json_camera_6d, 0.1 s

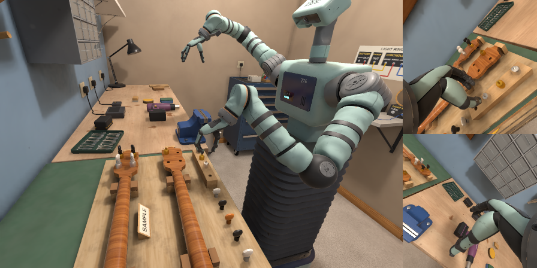R -39 -364 938, -5 91 42, -96 6 -26, 81, tips 13 -10 103, 18 89 104, 3 90 105. L 20 51 635, -6 91 42, 96 -7 27, 27, tips 12 -19 104, 20 -59 105, 6 -59 105. Base. Camera 423, 6 -91 -42
{"right": {"position": [-0.039, -0.364, 0.938], "rotation": [0.266, 0.416, -0.869, -0.962, 0.064, -0.264], "gripper": 0.081, "thumb": [0.013, -0.010, 0.103], "index": [0.018, 0.089, 0.104], "middle": [0.003, 0.090, 0.105]}, "left": {"position": [0.020, 0.051, 0.635], "rotation": [-0.273, -0.416, 0.868, 0.960, -0.065, 0.271], "gripper": 0.027, "thumb": [0.012, -0.019, 0.104], "index": [0.020, -0.059, 0.105], "middle": [0.006, -0.059, 0.105]}, "base": [0.000, 0.000, 0.000]}

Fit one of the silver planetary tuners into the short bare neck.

{"right": {"position": [-0.039, -0.364, 0.938], "rotation": [0.266, 0.417, -0.869, -0.962, 0.064, -0.264], "gripper": 0.081, "thumb": [0.013, -0.010, 0.103], "index": [0.018, 0.089, 0.104], "middle": [0.003, 0.090, 0.105]}, "left": {"position": [0.019, 0.064, 0.640], "rotation": [-0.273, -0.416, 0.867, 0.960, -0.065, 0.271], "gripper": 0.028, "thumb": [0.012, -0.019, 0.104], "index": [0.020, -0.059, 0.105], "middle": [0.005, -0.059, 0.105]}, "base": [0.000, 0.000, 0.000]}
